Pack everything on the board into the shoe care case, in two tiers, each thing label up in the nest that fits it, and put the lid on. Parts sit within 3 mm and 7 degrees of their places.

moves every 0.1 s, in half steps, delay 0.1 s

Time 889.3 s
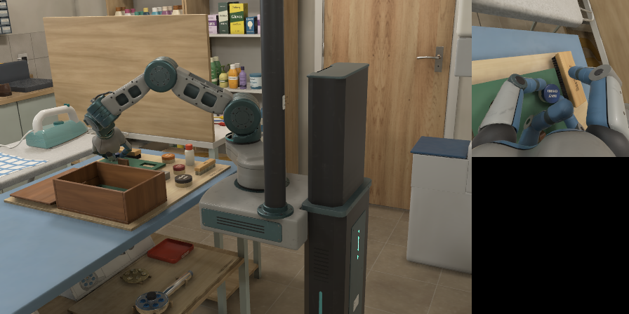C518 R386639687494571570600499509031t500476658i557500657m500526658r524500598e444559625

hold
Rt500494500m500504500
Rt500496498m500503499
Rt500496498
Rt500495500m500504500
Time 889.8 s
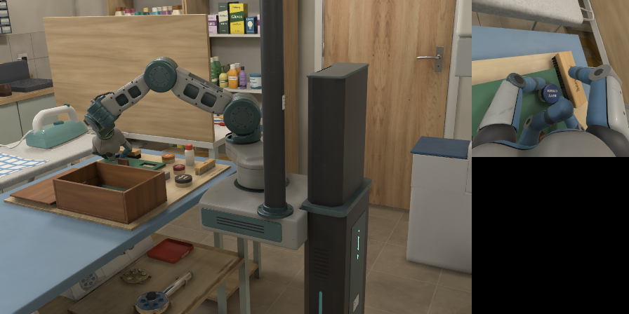C518 R385639687494571570600499509037t500472657i557500657m500528658r524500598e444559625

Rt500497501
Rm500503500
Rt500501501
hold
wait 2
R500484500
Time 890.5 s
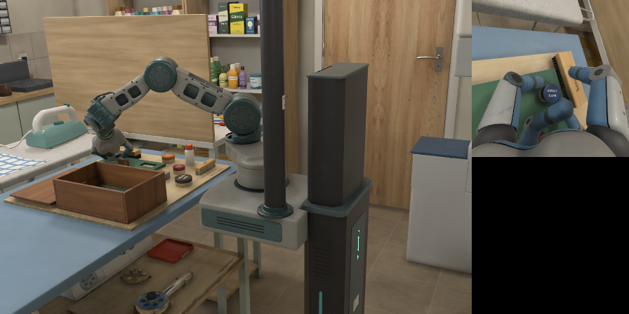C518 R385639687494571570600499509043t500470658i557500657m500532658r524500598e444559625

R500466500
R502454500
R500452500
R500460500
R500470500
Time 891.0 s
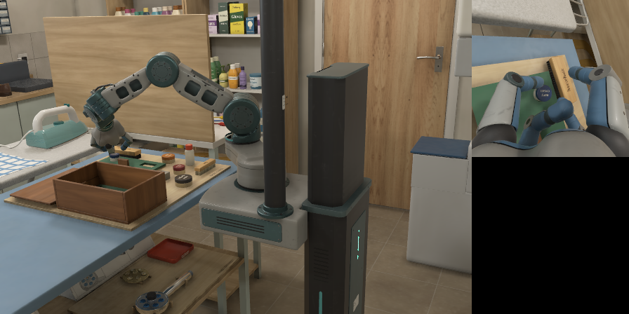C518 R386631687494571570600499509043t500470658i557500657m500532658r524500598e446555625

R500484500
hold
R500500500
hold
R502498500500498500500t500496500i479500500m500502500r488500527
